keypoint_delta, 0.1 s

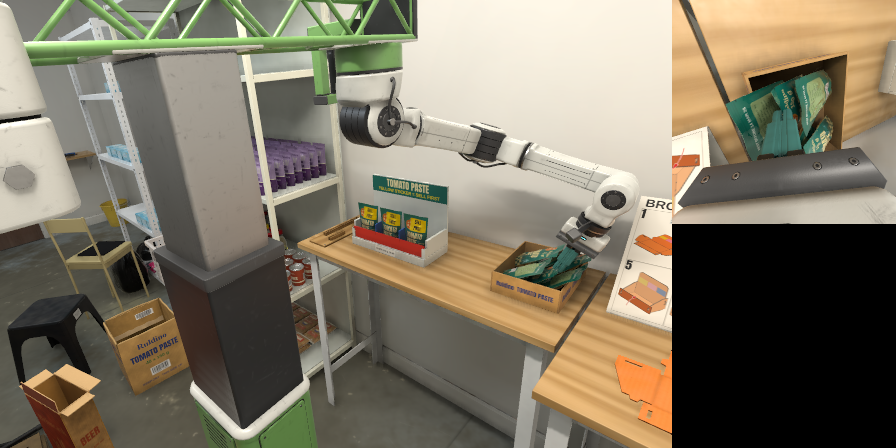R 537 527 876, -28 92 28, -66 -39 64, 2. Base. Camera 631, -3 38 92, 100 9 0

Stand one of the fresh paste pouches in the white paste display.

R492491509507504492501501498 B500500500
